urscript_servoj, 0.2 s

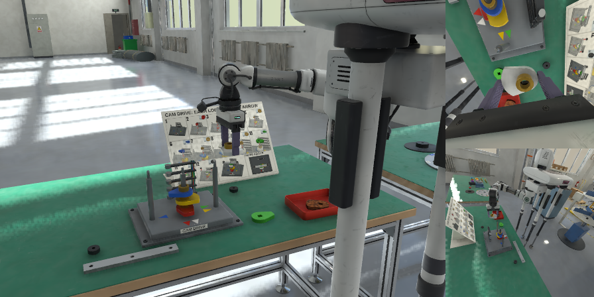R joints 55 96 -81 114 -81 96 -19, 682 20 1023, -1 0 -100, 98 -18 -1, 71. Torso joints 684. Base. Camera -263 643 1383, 81 -51 -30, -54 -84 -2
servoj([0.9582, 1.6695, -1.4141, 1.9905, -1.4100, 1.6721, -0.3397])
rq_move(90)
set_torso([0.684])
set_base([0.000, 0.000, 0.0000])

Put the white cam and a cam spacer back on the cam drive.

servoj([0.8331, 1.7326, -1.3620, 1.9531, -1.3345, 1.6993, -0.2363])
rq_move(128)
set_base([0.000, 0.000, -0.0002])
